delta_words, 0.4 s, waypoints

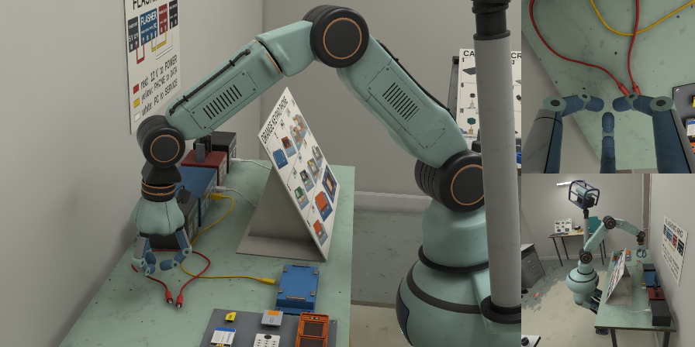R -181 614 1096, -7 100 2, 57 6 -82, 15, tips 0 -15 133, 13 8 133, -13 8 133. Base. Camera 1472, 1 36 93, 100 -2 0

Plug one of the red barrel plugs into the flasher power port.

R right 10 down 57 away 15 ccw 1 open 5t500497500i503501500m497502500
